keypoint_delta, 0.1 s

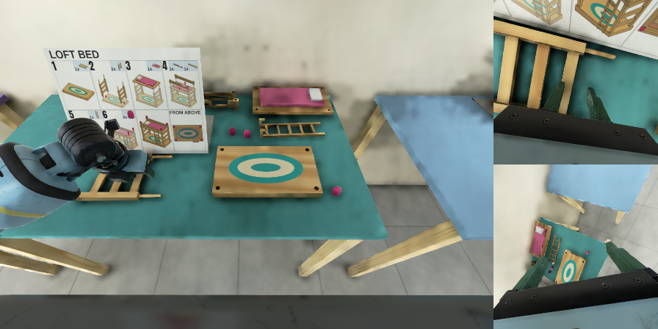R 366 95 222, 12 88 46, 53 34 -78, 110. L -300 472 324, -1 95 32, 100 1 1, 42. Base. Head 0 53. Camera 504, 0 80 60, 100 0 0

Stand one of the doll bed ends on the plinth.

R500499500 L487475493501500501501501501 B500500500 E500500
